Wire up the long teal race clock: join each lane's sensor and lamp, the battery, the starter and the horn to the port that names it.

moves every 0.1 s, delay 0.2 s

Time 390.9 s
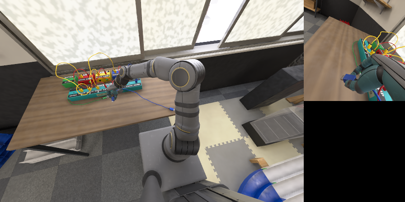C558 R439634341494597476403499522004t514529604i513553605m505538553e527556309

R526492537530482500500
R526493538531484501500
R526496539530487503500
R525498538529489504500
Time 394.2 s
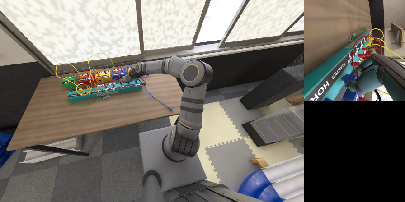C558 R456639380490585552403504475003t512530604i513553605m505538553e538564317

R501503501
R501503501
R501503501
hold
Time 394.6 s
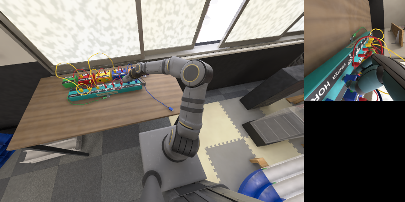C558 R456640380490585552403503475003t512530604i513553605m505538553e539564317

hold
R502503502499503505500t505523490i505475488
R504503502499506509500t506532483i507466481
R504504502499507510500t507532482
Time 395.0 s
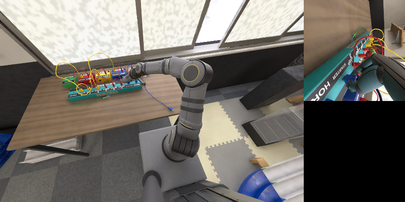C558 R456640380490585552403503475003t512530603i513553605m505538553e539564317

R504505501499505507500i507467481
R502506501499503504500
R502507501499502503500
R502508501499502502500
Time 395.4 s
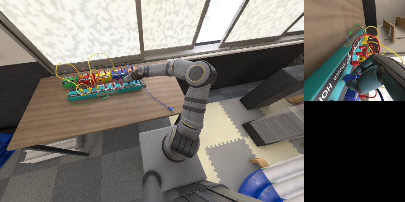C558 R457640380485584552402493482002t512531603i513553605m505538553e543566318

R502508501499502502500
hold
R502507501
hold
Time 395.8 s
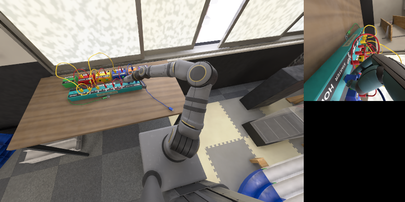C558 R457641380483584552402490484001t511531603i513553605m505538553e545567319

hold
hold
R500507502499500496500
R499507503498501494500
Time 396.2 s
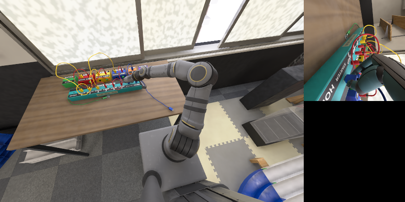C558 R457641380483584552402490484001t511532603i513553605m505538553e546567319

R499507503t509531483
R501506502498502498500
R501508502499502501500
R502510502499503501500
